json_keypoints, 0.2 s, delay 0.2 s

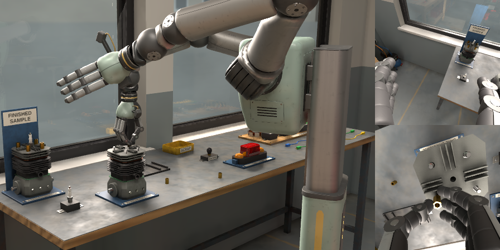R 602 -63 201, 1 0 -100, 59 81 0, 9, tips 0 -14 145, 23 9 145, 0 12 147, -23 10 145. L 470 421 470, 86 -7 -50, -8 -100 0, 126, tips 0 76 145, 23 -74 147, 0 -74 147, -23 -74 147. Base. Camera -253 1536 661, 36 -91 -22, -93 -37 1
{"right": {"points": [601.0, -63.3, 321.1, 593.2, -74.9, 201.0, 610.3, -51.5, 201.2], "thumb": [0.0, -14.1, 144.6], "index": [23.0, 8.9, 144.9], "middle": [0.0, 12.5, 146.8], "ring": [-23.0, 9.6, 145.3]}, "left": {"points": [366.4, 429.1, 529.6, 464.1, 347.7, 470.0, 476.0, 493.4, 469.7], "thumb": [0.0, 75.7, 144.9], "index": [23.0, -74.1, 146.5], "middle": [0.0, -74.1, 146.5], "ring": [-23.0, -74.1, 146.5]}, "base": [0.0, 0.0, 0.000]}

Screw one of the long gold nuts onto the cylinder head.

{"right": {"points": [601.9, -62.6, 322.1, 589.1, -69.6, 202.0, 617.0, -56.5, 202.2], "thumb": [0.0, -15.3, 144.7], "index": [23.0, 9.9, 144.9], "middle": [0.0, 13.4, 146.8], "ring": [-23.0, 10.6, 145.3]}, "left": {"points": [366.6, 429.2, 529.4, 464.4, 347.8, 469.9, 476.2, 493.4, 469.5]}, "base": [0.1, 0.2, 0.000]}
